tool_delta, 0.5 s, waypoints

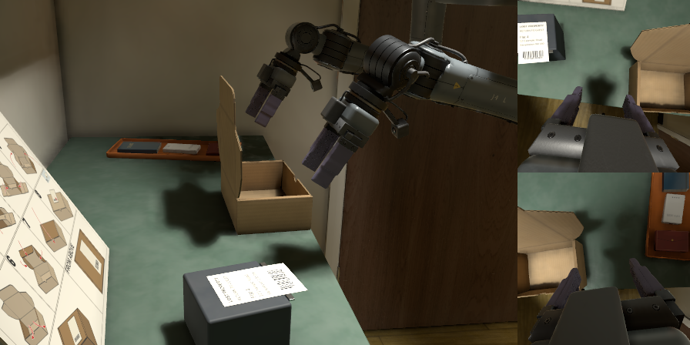R 3 283 1222, -48 87 -12, -23 1 97, 91. L 103 280 822, -52 85 -6, -10 1 99, 77. Base. Camera 1242, 1 33 94, 100 -2 0

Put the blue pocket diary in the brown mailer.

R500504499500500500500 L500504501500500500500 B496409616
